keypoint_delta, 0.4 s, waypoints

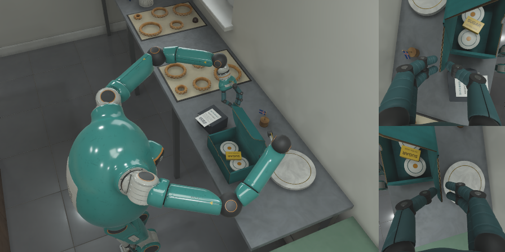R 371 1344 1018, 4 89 45, 95 -18 27, 16, tips 0 -18 145, 12 15 147, -12 16 146. L 237 1345 1333, 36 88 -30, -85 18 -49, 14, tips 0 15 145, 12 -17 146, -12 -15 147. Base. Camera 1548, 1 75 66, 100 -1 0

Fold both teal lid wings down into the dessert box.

R499506502511498504488502497t500505500i500492500m500494500 L501506498512498507488503493t500492500i500506500m500508500 B500500500
